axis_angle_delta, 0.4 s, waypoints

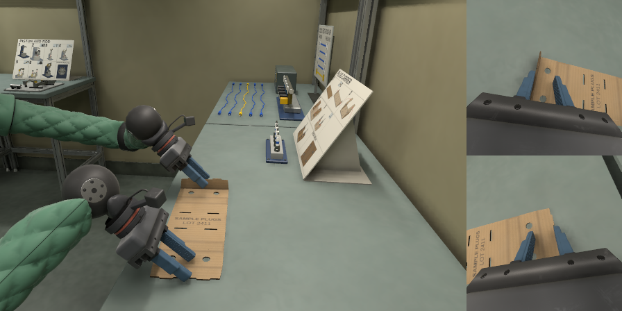R 896 -117 17, 70 12 -70, 12 -99 -5, 39. L 856 184 38, 71 5 -71, 13 -99 5, 37. Base. Camera 1050 -592 430, -14 92 -38, 99 16 2

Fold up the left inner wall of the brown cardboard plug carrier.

right position: 0.0 0.3 -0.2; rotation: 0.73 0.36 0.58 0.7; gripper: 3.6
left position: 0.3 -2.1 -1.4; rotation: -0.62 0.63 -0.48 0.4; gripper: 3.6
